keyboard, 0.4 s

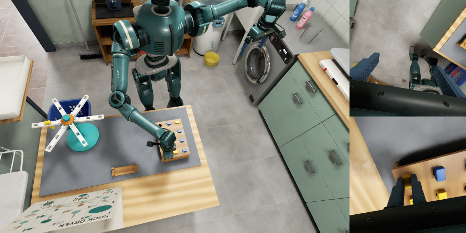R 27 987 316, 0 100 0, -18 0 98, 15. L 426 608 735, 0 100 0, -87 0 -49, 110. Base. Camera 1070, 6 87 49, 100 -7 0

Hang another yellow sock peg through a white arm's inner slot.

R> a1 r30 x15
